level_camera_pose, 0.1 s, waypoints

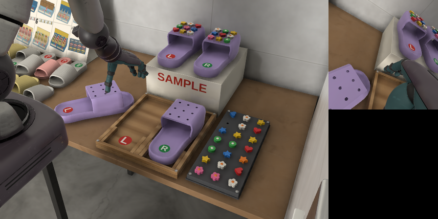R -130 548 892, -6 100 5, 64 0 77, 96, tips 15 -17 121, 21 107 124, 4 111 122, -13 112 119, -28 107 100. Base. Camera 656, 0 59 80, 100 0 0
R468637473494600505564500577096t500500500i500500500m500500500r500500500l500500500 B500500500

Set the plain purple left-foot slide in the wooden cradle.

R457637478496600506582499557096i500504498l499502498
